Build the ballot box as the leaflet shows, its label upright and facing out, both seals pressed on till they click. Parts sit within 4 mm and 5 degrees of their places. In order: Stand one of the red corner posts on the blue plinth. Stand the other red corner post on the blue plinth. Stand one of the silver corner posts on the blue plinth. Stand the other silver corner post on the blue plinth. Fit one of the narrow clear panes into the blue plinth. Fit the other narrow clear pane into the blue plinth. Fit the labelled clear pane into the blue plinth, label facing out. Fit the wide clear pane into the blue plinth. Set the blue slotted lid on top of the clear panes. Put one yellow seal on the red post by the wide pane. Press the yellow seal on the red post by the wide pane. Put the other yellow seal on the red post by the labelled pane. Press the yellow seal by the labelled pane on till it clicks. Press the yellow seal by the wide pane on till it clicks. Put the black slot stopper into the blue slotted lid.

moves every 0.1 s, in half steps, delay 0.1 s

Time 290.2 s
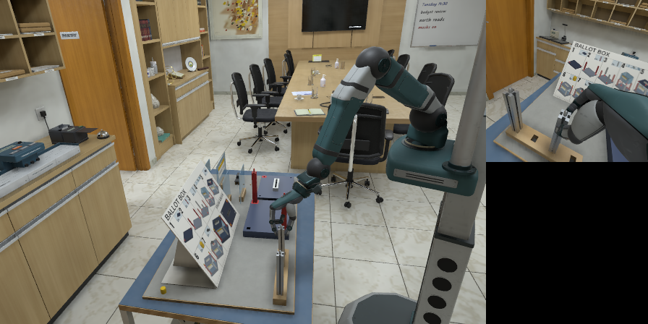C524 R527657465493589456401500516006t515532624i516561625m506544570e600535502

R500454500
R500456500m500500497
R500464500
R500478500m500500497
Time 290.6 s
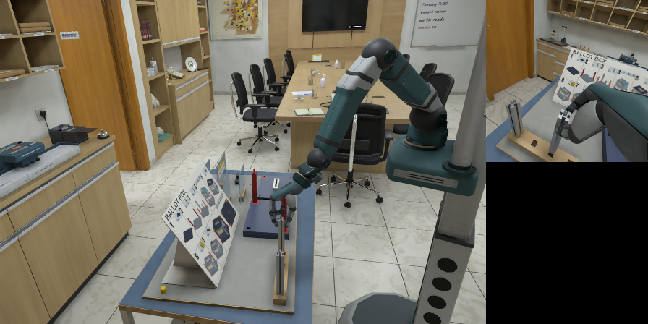C524 R527649465492589455401500516005t515532624i516561625m506544567e604530504

R500490500
Rm500501497
hold
hold
R498498516502500499500t502513496i502488496
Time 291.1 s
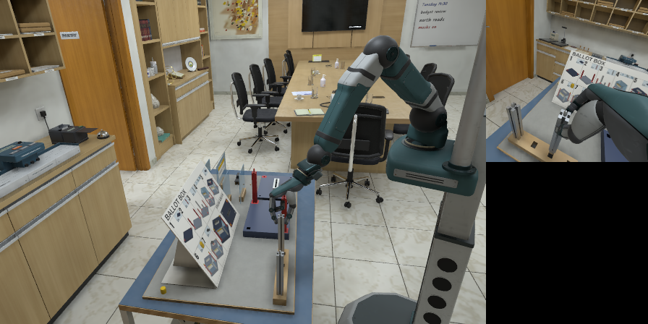C524 R527647465493589456401500516006t515532624i516561625m506545563e606528505

R493498535504502500500t502510497i501491497
R487496557509502501500t501508498i500493498
R483496574513500501500t501506498i500494498
R482494587516500502500t501505499i501495499
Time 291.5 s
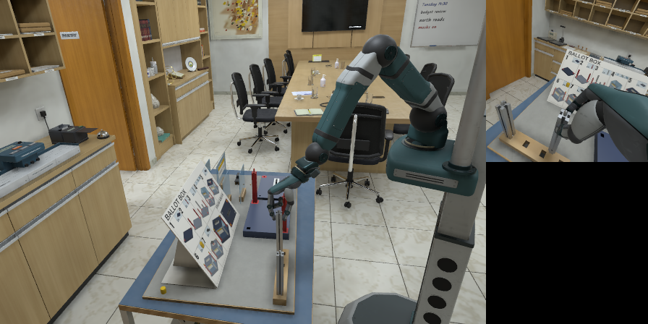C524 R526647471492591459401499517006t516532624i516562625m506545562e605527507

R481494596516502502500t501504499i501495499m500500501
R480494599517502499500i501496499m500499502
R481494601517502499500t500504499i500496499m500499503
R485494601517500499500t500503499
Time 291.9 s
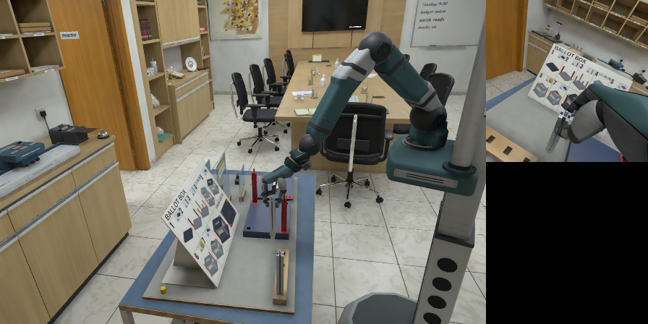C524 R522646491491595470402496517007t516531624i516562625m506545563e605526515

R492494603518500497500m500500502
R503496602516500498500m500500502
R515498600516500498500
R531500596516500496500i501497499
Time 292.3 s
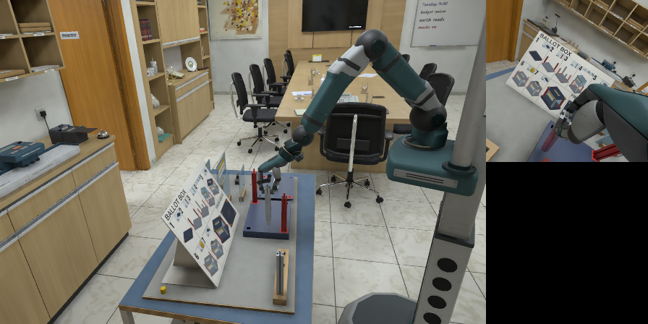C524 R520645512492598482402495517007t515531624i515562625m507544566e605524524

R543502593515500494500m500500501
R546504591516500496500
R548504591516500496500
R547504587515500494500
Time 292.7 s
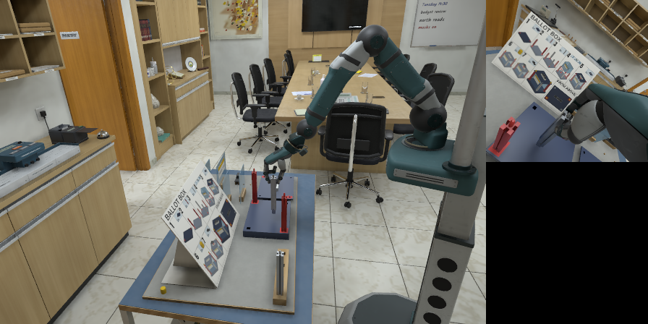C524 R528646532495600493401496516007t516531624i516562625m507544567e608521531

R544504581512500493500
R537502569510500494500
R530500557509500496500
R525500544507500497500
